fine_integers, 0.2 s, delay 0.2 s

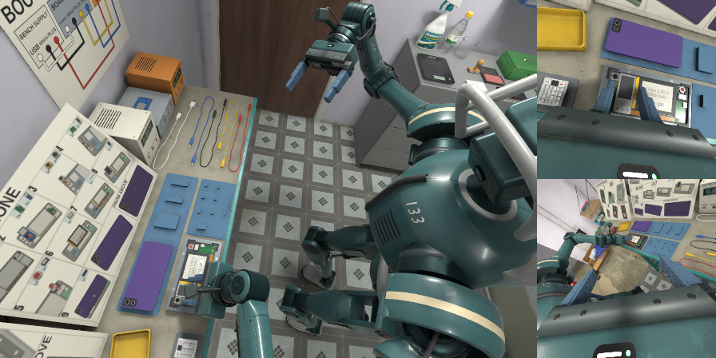R 396 -154 338, 17 86 -48, 82 -39 -41, 110. L 464 308 33, 62 18 -77, 28 -96 0, 40. Base. Camera 339 368 750, 10 -52 -85, -91 -39 14
39568,-15374,33820,-19567,-9259,-7706,11000,46416,30848,3305,-28318,-4092,-10324,3956,0,0,0

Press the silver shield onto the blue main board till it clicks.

39569,-15372,33820,-19567,-9259,-7706,11000,46424,30854,3813,-28315,-4102,-10320,3956,4,0,0
